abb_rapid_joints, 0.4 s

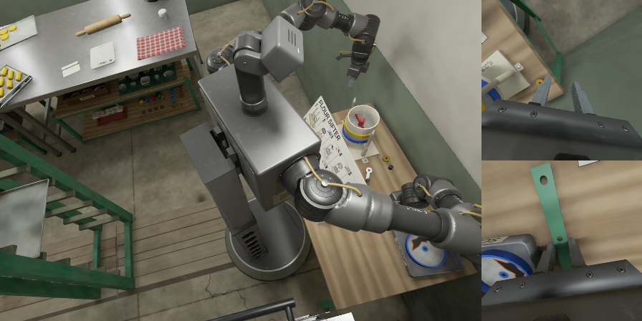R joints 81 47 -123 106 -52 -17 -19, 429 -346 13, 0 0 -100, 26 97 0, 26. L joints 93 14 -121 62 -63 16 81, 651 216 133, 0 0 -100, 86 50 0, 40. Torso joints 879. Base. Camera -109 -432 1154, 10 48 -87, 87 -46 -15
T_ROB_R: MoveAbsJ [80.5,46.5,-123.0,106.3,-52.5,-17.4,-19.0], vmax, fine, tool0;
T_ROB_R: g_MoveTo 25.6;
T_ROB_L: MoveAbsJ [93.1,14.1,-121.4,61.6,-63.4,16.4,81.0], vmax, fine, tool0;
T_ROB_L: g_MoveTo 39.7;
Set_torso [879.1];
Set_base [0.0,0.0,0.0];

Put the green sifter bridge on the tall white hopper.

T_ROB_R: MoveAbsJ [85.2,47.7,-121.5,111.6,-57.7,-15.9,-11.2], vmax, fine, tool0;
T_ROB_R: g_MoveTo 0.0;
T_ROB_L: MoveAbsJ [93.1,14.2,-121.3,61.8,-63.3,16.3,81.0], vmax, fine, tool0;
Set_base [-0.2,0.0,0.0];
